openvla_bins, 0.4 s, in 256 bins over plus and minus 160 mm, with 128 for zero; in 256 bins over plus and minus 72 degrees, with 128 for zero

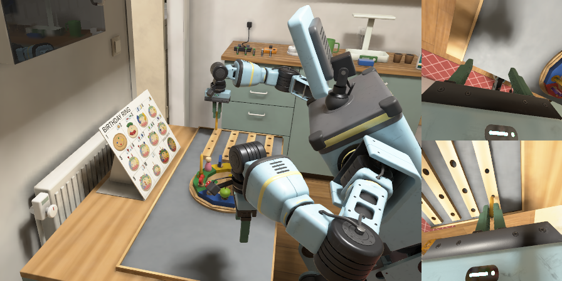R 28 -116 1678, -4 89 45, -98 -13 17, 10. L 82 226 958, -3 90 44, -5 -45 89, 80. Base. Camera 781, 3 -89 -45

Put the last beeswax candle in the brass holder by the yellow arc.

156 151 52 128 128 128 0 128 128 128 128 128 128 185 128 128 128
